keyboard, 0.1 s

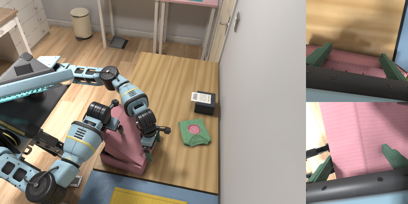R -170 860 670, 6 92 38, 95 7 -31, 110. L 41 967 628, 21 97 -9, -34 -1 -94, 110. Base. Camera 1813, 3 71 70, 100 -4 0

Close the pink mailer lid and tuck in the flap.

R> d1
